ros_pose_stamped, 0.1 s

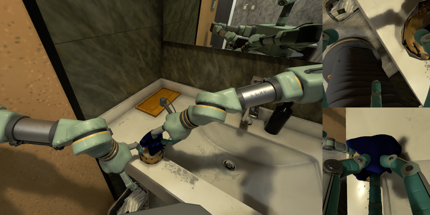R 469 -71 107, 39 50 -77, 27 -87 -42, 9, tips 0 -17 146, 9 6 148, -9 3 146. L 407 49 36, 21 -23 -95, 66 -68 31, 120, tips 0 68 147, 59 -33 147, -59 -34 147. Base. Head -10 36. Camera 111 -16 503, 79 -14 -59, -17 -98 0
right_pose: {position: {x: 0.4691, y: -0.0711, z: 0.1073}, orientation: {x: -0.938, y: -0.084, z: -0.232, w: 0.244}}
right_gripper: {position: 0.0087}
right_thumb: {thumb_x: 0.0000, thumb_y: -0.0167, thumb_z: 0.1462}
right_index: {index_x: 0.0092, index_y: 0.0062, index_z: 0.1482}
right_middle: {middle_x: -0.0090, middle_y: 0.0025, middle_z: 0.1457}
left_pose: {position: {x: 0.4074, y: 0.0492, z: 0.0364}, orientation: {x: 0.915, y: 0.372, z: 0.058, w: 0.147}}
left_gripper: {position: 0.1198}
left_thumb: {thumb_x: 0.0000, thumb_y: 0.0681, thumb_z: 0.1468}
left_index: {index_x: 0.0590, index_y: -0.0335, index_z: 0.1466}
left_middle: {middle_x: -0.0587, middle_y: -0.0340, middle_z: 0.1466}
base: {forward: 0.0000, left: 0.0000, turn_left: 0.000}
head: {pan: -0.174, tilt: 0.628}

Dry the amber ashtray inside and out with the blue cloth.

right_pose: {position: {x: 0.4850, y: -0.0631, z: 0.1071}, orientation: {x: -0.938, y: -0.085, z: -0.233, w: 0.244}}
right_gripper: {position: 0.0000}
right_thumb: {thumb_x: 0.0000, thumb_y: -0.0007, thumb_z: 0.1378}
right_index: {index_x: -0.0139, index_y: -0.0074, index_z: 0.1317}
right_middle: {middle_x: 0.0115, middle_y: -0.0065, middle_z: 0.1324}
left_pose: {position: {x: 0.4072, y: 0.0496, z: 0.0351}, orientation: {x: 0.915, y: 0.373, z: 0.056, w: 0.144}}
left_gripper: {position: 0.1189}
left_thumb: {thumb_x: 0.0000, thumb_y: 0.0655, thumb_z: 0.1473}
left_index: {index_x: 0.0593, index_y: -0.0336, index_z: 0.1465}
left_middle: {middle_x: -0.0590, middle_y: -0.0342, middle_z: 0.1465}
